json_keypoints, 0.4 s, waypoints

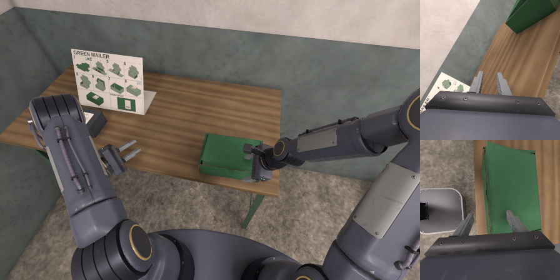R 421 -57 909, 19 41 -89, 98 0 21, 75. L 450 390 894, 84 -52 -15, -37 -35 -86, 30. Base. Head 10 54. Camera 45 14 1581, 58 10 -81, 17 -98 0
{"right": {"points": [399.0, -105.7, 1016.0, 374.8, -57.0, 899.0, 467.9, -56.7, 918.5]}, "left": {"points": [348.5, 451.9, 912.4, 440.5, 381.2, 872.7, 458.9, 398.8, 916.0]}, "base": [0.0, 0.0, 0.000], "head": [0.175, 0.944]}

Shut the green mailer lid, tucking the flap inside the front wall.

{"right": {"points": [395.4, -105.5, 992.4, 368.1, -56.3, 876.3, 461.3, -56.2, 893.0]}, "left": {"points": [359.3, 545.3, 882.2, 455.0, 474.0, 854.3, 459.0, 477.4, 904.3]}, "base": [0.0, 0.1, 0.000]}
